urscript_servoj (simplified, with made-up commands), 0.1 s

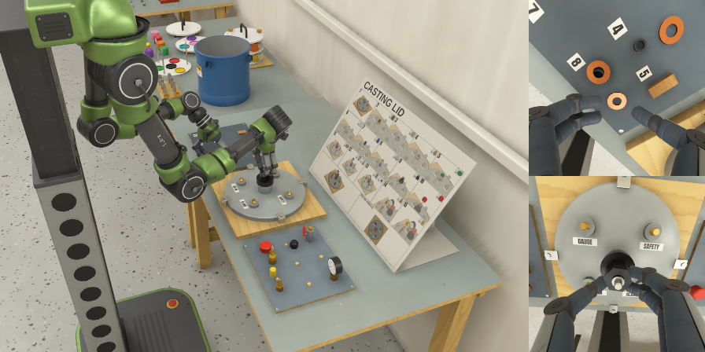R joints -20 13 93 39 -96 108, 501 2 949, -1 -1 -100, 16 -99 0, 24, tips 0 -20 144, 12 23 146, -12 18 146. L joints 21 -17 108 39 -71 112, 394 261 850, 4 -3 -100, 76 -65 5, 35, tips 0 27 129, 12 -26 130, -12 -26 131. Torso joints 734. Base. Camera -10 -1317 1987, 29 74 -60, 93 -36 1
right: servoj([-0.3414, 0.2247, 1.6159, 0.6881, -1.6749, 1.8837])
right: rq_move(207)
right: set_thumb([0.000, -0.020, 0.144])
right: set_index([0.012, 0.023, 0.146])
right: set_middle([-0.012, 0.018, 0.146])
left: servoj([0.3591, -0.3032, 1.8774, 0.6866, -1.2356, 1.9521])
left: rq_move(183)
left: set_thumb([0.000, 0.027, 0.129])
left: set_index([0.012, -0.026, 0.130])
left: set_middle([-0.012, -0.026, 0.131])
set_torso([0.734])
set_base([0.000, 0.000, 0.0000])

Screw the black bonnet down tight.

right: servoj([-0.3382, 0.2242, 1.6192, 0.6832, -1.6566, 1.8935])
right: rq_move(201)
right: set_thumb([0.000, -0.022, 0.144])
right: set_index([0.012, 0.025, 0.146])
right: set_middle([-0.012, 0.020, 0.146])
left: servoj([0.3585, -0.3018, 1.8756, 0.6863, -1.2355, 1.9527])
left: set_middle([-0.012, -0.026, 0.130])
set_base([0.000, 0.000, -0.0003])
